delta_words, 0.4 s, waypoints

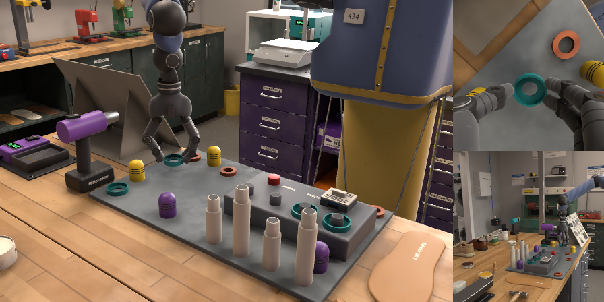R -146 486 1109, 0 100 -1, 99 0 13, 47, tips 0 -35 176, 15 35 178, -15 35 178. Base. Camera 1428, 0 39 92, 100 0 0

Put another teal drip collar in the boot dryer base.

R right 97 up 46 near 110 tipaway 1 cw 3 close 15t500508498i500495499m500492499 B500500500
